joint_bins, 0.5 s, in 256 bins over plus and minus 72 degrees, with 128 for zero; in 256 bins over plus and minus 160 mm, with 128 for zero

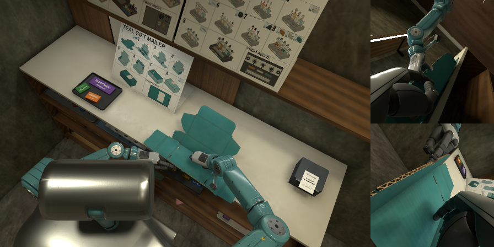R joints 68 28 -87 87 73 -38 -40, 507 -30 819, 30 1 -96, 1 100 1, 53, tips 12 0 124, 13 93 125, 6 44 74. L joints 2 32 -21 107 88 -38 -68, 400 98 816, 28 -50 -82, -39 72 -57, 0, tips 33 -78 94, 30 -108 122, 5 -40 64. Torso joints 313. Base. Camera 17 -193 1945, 47 25 -85, 53 -84 5

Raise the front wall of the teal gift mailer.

128 128 128 128 128 128 128 46 128 136 128 128 120 127 128 128 125 155 128 115 131 83 98 183 0 128 128 128 127 126 128 128 128 128 128 128 128 128
